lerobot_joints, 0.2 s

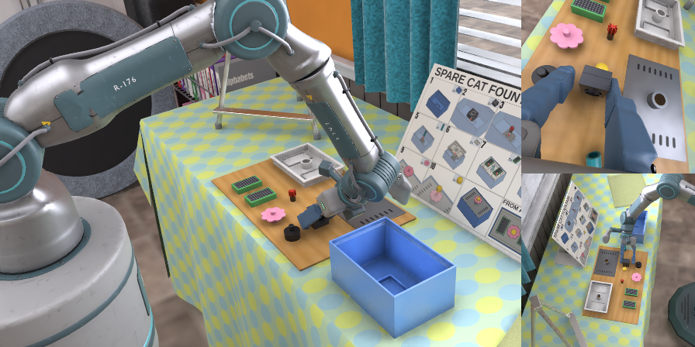R joints 14 67 87 58 55 31, 609 30 32, 3 71 -70, 100 -4 0, 50. Torso joints 247. Camera 42 -838 726, 38 79 -49, 86 -49 -13
{"j1.pos": 14.4, "j2.pos": 67.4, "j3.pos": 87.2, "j4.pos": 58.1, "j5.pos": 54.9, "j6.pos": 30.6, "grip.pos": 56, "t1.pos": 247.1}

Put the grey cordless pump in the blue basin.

{"j1.pos": 14.4, "j2.pos": 67.5, "j3.pos": 87.2, "j4.pos": 58.1, "j5.pos": 55.0, "j6.pos": 30.7, "grip.pos": 12, "t1.pos": 247.1}
